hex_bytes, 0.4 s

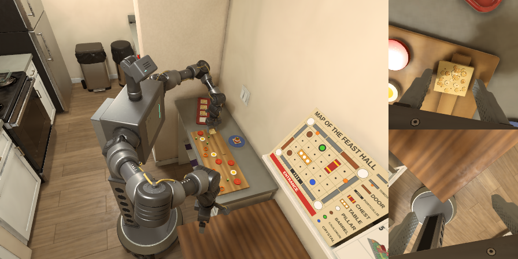R 85 956 449, 0 100 0, -19 0 -98, 110. L 190 1178 1237, 0 100 0, 94 0 35, 61. Base. Camera 1217, 3 69 72, 100 -4 0

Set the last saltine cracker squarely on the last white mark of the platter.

8008008008008008000008008088278048047F482E800800800
